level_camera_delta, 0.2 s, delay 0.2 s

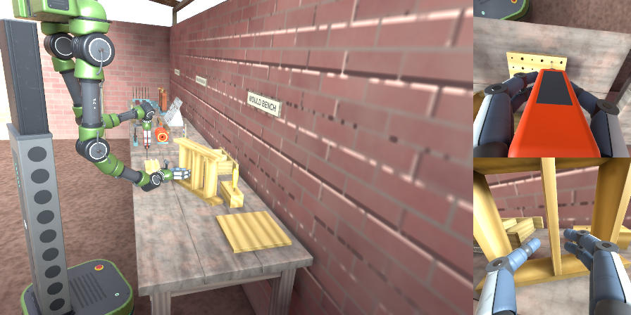R -230 612 1538, 82 0 57, 57 0 -82, 36, tips 0 -27 145, 12 26 146, -12 26 147. L -536 565 1877, 0 100 0, -33 0 94, 35, tips 0 26 144, 12 -26 146, -12 -26 146. Base. Camera 745, 3 31 95, 100 -8 0

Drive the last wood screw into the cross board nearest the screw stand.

R500500499500500500501t500500500i500500500m500500500 L500506499500500500485t500468486i500527491m500527491
